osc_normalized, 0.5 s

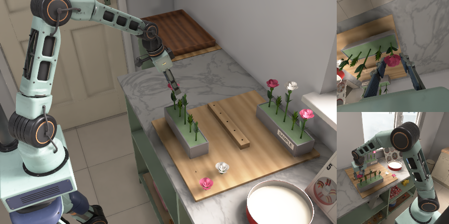R 564 179 193, 32 -2 -95, 3 100 -1, 47. Base. Camera 157 -936 1042, 25 73 -64, 93 -36 -6

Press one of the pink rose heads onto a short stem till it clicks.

[0.003, 0.001, -0.012, 0.005, -0.003, 0.001, 0.15, 0.000, 0.000, 0.000]
